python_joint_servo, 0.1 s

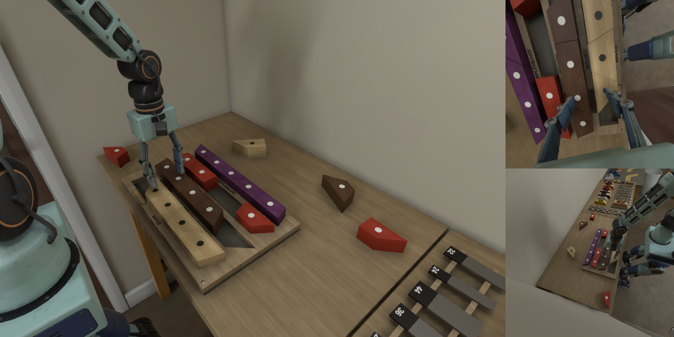R joints -57 21 -25 126 15 35 104, 343 213 87, 1 0 -100, -99 -11 -1, 71. Torso joints 383. Base. Camera 137 -432 537, 50 65 -57, 78 -62 -3
arm.servo_j([-0.991, 0.366, -0.444, 2.205, 0.269, 0.613, 1.814])
arm.gripper.move(0.071)
torso.move(0.383)
base.move(0.000, 0.000, 0.000)

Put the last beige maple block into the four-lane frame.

arm.servo_j([-0.846, 0.476, -0.383, 2.015, 0.279, 0.700, 1.582])
